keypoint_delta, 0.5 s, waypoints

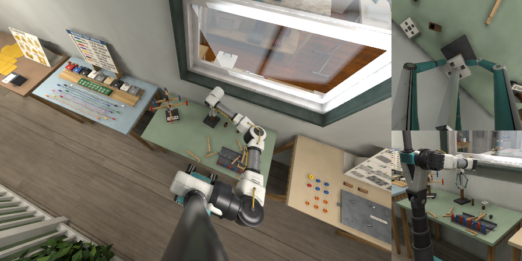R 157 1014 592, 5 99 9, -100 4 9, 59, tips 0 -37 199, 28 16 198, -33 19 199. Base. Camera 1178, 0 92 38, 100 0 0

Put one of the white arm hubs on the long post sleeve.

R500502500505499499496500500t500497500i502501501m499500500
